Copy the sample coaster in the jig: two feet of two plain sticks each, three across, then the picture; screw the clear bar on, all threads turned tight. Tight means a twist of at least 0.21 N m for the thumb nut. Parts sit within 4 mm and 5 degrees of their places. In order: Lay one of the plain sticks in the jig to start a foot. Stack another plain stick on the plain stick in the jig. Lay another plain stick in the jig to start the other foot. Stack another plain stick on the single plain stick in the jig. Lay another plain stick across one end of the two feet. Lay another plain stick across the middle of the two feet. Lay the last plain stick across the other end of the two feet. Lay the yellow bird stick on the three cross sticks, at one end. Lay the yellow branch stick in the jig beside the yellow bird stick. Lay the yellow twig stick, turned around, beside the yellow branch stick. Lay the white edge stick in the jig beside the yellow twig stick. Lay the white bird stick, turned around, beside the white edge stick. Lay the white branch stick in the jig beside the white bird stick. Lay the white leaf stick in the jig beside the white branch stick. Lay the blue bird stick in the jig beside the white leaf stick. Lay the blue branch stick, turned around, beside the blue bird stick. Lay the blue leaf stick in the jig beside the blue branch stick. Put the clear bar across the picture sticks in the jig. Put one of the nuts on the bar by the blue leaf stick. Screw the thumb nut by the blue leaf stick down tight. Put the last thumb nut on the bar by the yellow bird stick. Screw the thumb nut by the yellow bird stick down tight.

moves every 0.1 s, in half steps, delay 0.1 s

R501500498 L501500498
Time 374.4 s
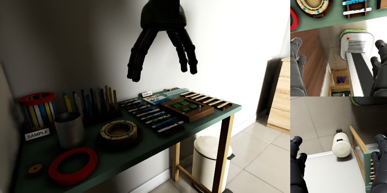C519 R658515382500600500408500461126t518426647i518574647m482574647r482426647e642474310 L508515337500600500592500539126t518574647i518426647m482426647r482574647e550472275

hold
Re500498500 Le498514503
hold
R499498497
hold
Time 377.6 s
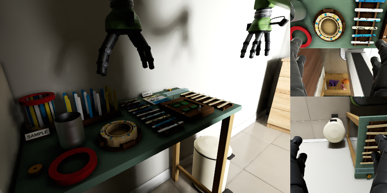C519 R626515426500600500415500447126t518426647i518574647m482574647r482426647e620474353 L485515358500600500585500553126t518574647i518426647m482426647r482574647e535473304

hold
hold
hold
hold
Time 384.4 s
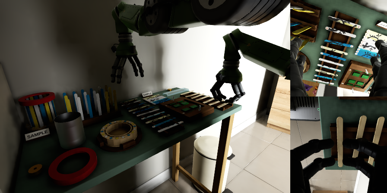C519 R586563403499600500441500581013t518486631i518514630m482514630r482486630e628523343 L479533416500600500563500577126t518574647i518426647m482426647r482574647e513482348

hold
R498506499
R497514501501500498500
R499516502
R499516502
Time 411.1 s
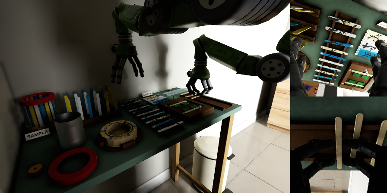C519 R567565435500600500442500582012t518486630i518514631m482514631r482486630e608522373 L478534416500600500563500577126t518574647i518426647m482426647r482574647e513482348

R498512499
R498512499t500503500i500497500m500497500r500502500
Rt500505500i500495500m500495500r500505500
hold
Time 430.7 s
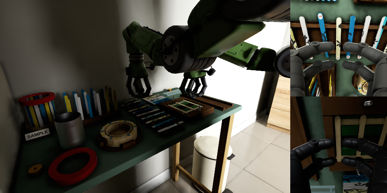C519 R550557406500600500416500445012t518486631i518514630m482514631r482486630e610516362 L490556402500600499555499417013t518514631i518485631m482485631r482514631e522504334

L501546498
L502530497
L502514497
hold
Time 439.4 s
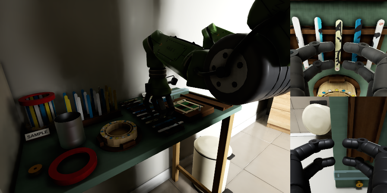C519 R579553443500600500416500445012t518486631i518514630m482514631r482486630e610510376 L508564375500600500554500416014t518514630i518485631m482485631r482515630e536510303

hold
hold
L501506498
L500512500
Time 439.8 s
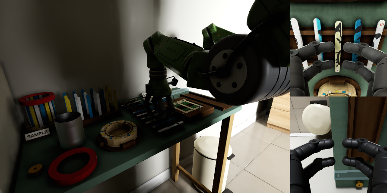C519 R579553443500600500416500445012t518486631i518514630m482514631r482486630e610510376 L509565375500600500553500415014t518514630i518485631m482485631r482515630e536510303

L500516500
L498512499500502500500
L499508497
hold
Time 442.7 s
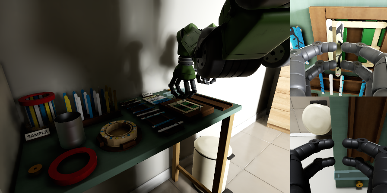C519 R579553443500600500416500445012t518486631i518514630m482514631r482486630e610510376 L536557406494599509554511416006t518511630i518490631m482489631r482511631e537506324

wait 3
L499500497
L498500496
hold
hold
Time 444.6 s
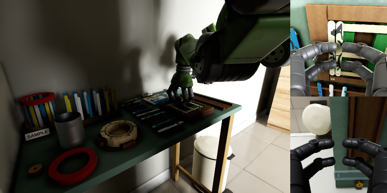C519 R579553443500600500416500445012t518486631i518514630m482514631r482486630e610510376 L535565408493599510555512418007t518512630i518489630m482489631r482511630e537508325

hold
Lr500502501
Lr500502501
L497500501
L496500502r500503501
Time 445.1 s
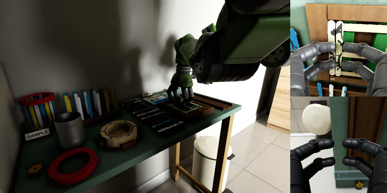C519 R579553443500600500416500445012t518486631i518514630m482514631r482486630e611510376 L535565408493599510555512418012t518514630i518486630m482487630r482513630e537508325

L497500505
L497500505
L495500504r500501501
L497500501
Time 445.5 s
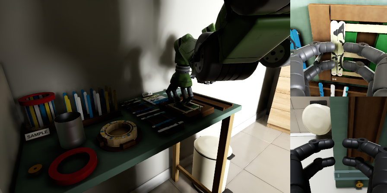C519 R579553443500600500416500445012t518486631i518514630m482514631r482486630e610510376 L534565409493599510555512418012t518514630i518486631m482486631r482516630e537508326

L499498497r500500501
L502492494
L502476494497500498500t500499500
L500458500492500494500i500499500m500499500r500499500
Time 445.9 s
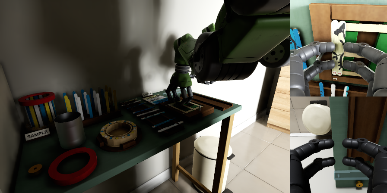C519 R579553443500600500416500445012t518486631i518514630m482514631r482486630e610510376 L534565409493599510555512418012t518515630i518486630m482486631r482516631e537507326

L491442503487500491500
L478440507485498490500
L452460513
L426484520
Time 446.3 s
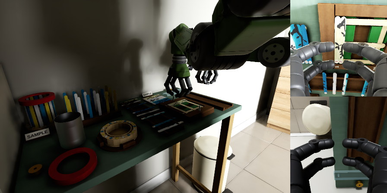C519 R579553443500600500416500445012t518486631i518514630m482514631r482486630e611510376 L532555409499600502556502417013t518514630i518486631m482486631r482515631e535502331

L407500523500498500500
L397502527502498501500
L392502528503498502500
L392502528
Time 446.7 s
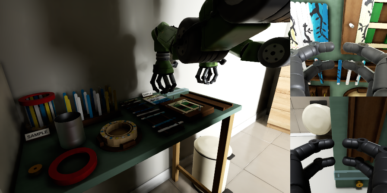C519 R579553443500600500416500445012t518486631i518514630m482514631r482486630e611510376 L515553415500600500557500418013t518514630i518485631m482486631r482515631e529499339

L392504528503498502500
L394504527505498503500
L394504527
Re499498502 L400506526503498502500e449486540
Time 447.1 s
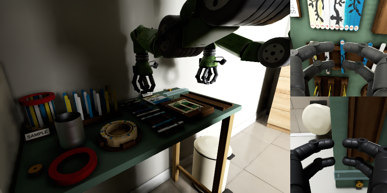C519 R579553443500600500416500445012t518486631i518514630m482514631r482486630e611510375 L492554421499600502558502419013t518514630i518485631m482486631r482515631e520496347

L422524519503498502500
L448546513
L474548506502500504500
L492536502
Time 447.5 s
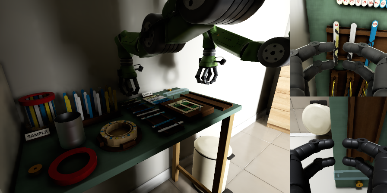C519 R579553443500600500416500445012t518486631i518514630m482514631r482486630e611510375 L476558425499600503559503419013t518514630i518485631m482486631r482515631e511494354

L503520499
hold
hold
hold
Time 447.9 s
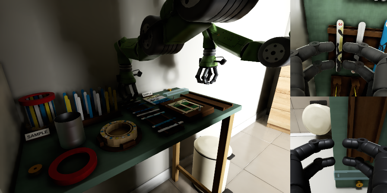C519 R579553443500600500416500445012t518486631i518514630m482514631r482486630e611510375 L474565426497600503559504419013t518514630i518485631m482486631r482515631e510495355

hold
hold
L502498497
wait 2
L501498498
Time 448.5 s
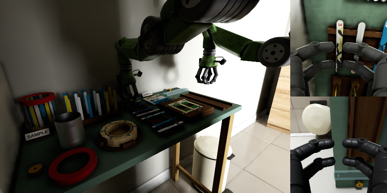C519 R579553443500600500416500445012t518486631i518514630m482514631r482486630e611510375 L474565426497600504559505419013t518514630i518485631m482486631r482515631e510495354

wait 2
L501504498
L501512498498500499500
L502514497
L499512497t500498500i500503500m500503500r500497499
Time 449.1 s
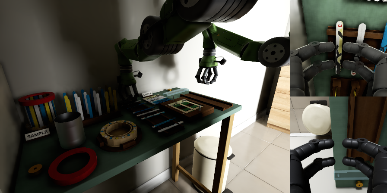C519 R579553443500600500416500445012t518486631i518514630m482514631r482486630e611510375 L474566426498600503559504419013t518514630i518485631m482486631r482515631e510495355

Lt500496500i500505500m500505500r500494499
Lt500496500
Lt500496500i500505500m500505500r500495500
L502500497t500501500i500501499m500501499r500499500
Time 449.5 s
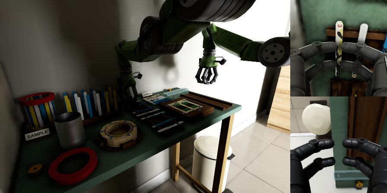C519 R579553443500600500416500445012t518486631i518514630m482514631r482486630e611510375 L474568426498600503559504419006t518511630i518489631m482489631r482511631e510495355

Lt500499498i500504497m500504497r500497497
L502498497i500505496m500506496r500495496
L501480498t500498498i500505497r500495497
L501456498500502500500t500498499i500504498m500505498
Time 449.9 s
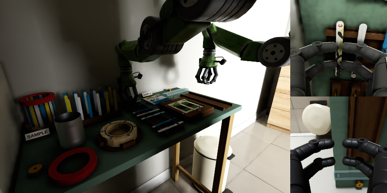C519 R579553443500600500416500445012t518486631i518514630m482514631r482486630e611510375 L475567426498600503559503419006t518511630i518490630m482489630r482511630e510495355

L508436496500514500500
L520430492498528499500
L533450486497546498500
L545478484497562498500
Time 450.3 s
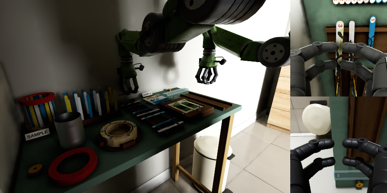C519 R579553443500600500416500445012t518486631i518514630m482514631r482486630e611510375 L477555425498600503548503412006t518511630i518490630m482489631r482511630e511494354

L550498483497570498500
L550500483497572498500
L550498481496572499500
L551498482496572499500
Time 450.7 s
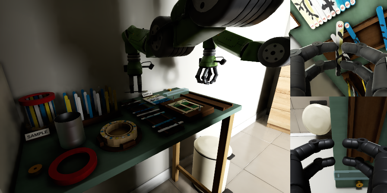C519 R579553443500600500416500445012t518486631i518514630m482514631r482486630e611510375 L487554422500600501500501400006t518511630i518490630m482489631r482511630e516496350

L551498482496570499500
L551498482496570499500
L550498481496572502500
L548498482496572502500
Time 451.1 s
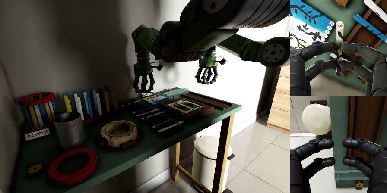C519 R579553443500600500416500445012t518486631i518514630m482514631r482486630e611510375 L497554418499600498451498413006t518511630i518490630m482489631r482511630e521499346

L551500482496572502500
L551498482499572502500
L550498481499572502500
L550498481498570503500
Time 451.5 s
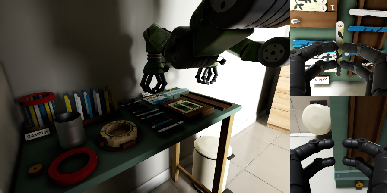C519 R579553443500600500416500445012t518486631i518514630m482514631r482486630e611510375 L508554414496600498414495449006t518511630i518490630m482489631r482511630e527503342

L550500481498570503500
L550500481499572502500
L550498481499572502500
L550498481501572503500
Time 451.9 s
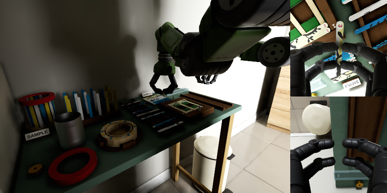C519 R579553443500600500416500445012t518486631i518514630m482514631r482486630e611510376 L518554411493600500400493499006t518511630i518490630m482489631r482511630e532507336

L550498481501572503500
L550498481501572503500
L550498481501570503500
L548500482501570503500
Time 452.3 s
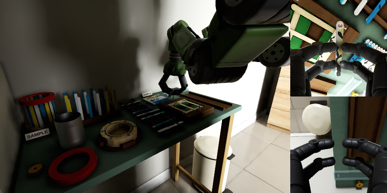C519 R579553443500600500416500445012t518486631i518514630m482514631r482486630e611510376 L528553407491600505413490548006t518511630i518490630m482489631r482511630e535510330

L544502482502566501500
L539504485502558501500
L527514489502538501500
L513522495500518500500
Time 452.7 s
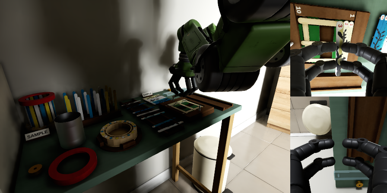C519 R579553443500600500416500445012t518486631i518514630m482514631r482486630e611510376 L537554404493599509442488581006t518511630i518490630m482489631r482511630e537513325

L503518495501506498500
L499506497501502498500
hold
hold
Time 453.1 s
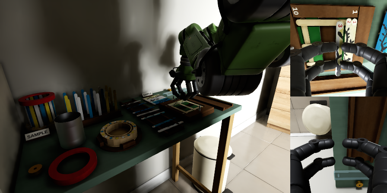C519 R579553443500600500416500445012t518486631i518514630m482514631r482486630e610510376 L538557404494599510446488583006t518511630i518490630m482489631r482511630e538515323

L499514502500498500500
L495530507
L494534505500496500500
L493526503
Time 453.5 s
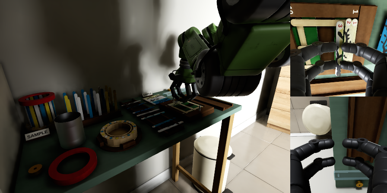C519 R579553443500600500416500445012t518486631i518514630m482514631r482486630e611510376 L538560405494599510446488583006t518511630i518490630m482489631r482511630e538515323

L497518501
L498514499i500503499m500504498r500495498
L501510498t500499500i500501500m500501499r500498499
Lt500501500i500499500m500499500r500501500
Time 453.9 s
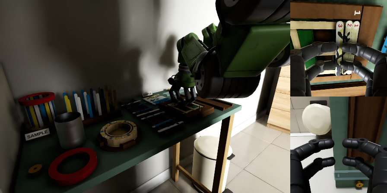C519 R579553443500600500416500445012t518486631i518514630m482514631r482486630e611510376 L537565405494599510444488582006t518511630i518490630m482489631r482511630e537516323

Lt500502500i500498500r500502500
Lt500503500i500497500m500498500r500503500
L499498497i500497500m500497500
Lm500497500
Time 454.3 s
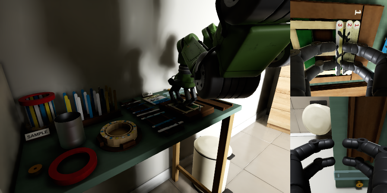C519 R579553443500600500416500445012t518486631i518514630m482514631r482486630e611510376 L537565406494599510444488582010t518513630i518488630m482488631r482513630e537516323

hold
Li500499500
L497500501
L496500502t500500501
L498498503
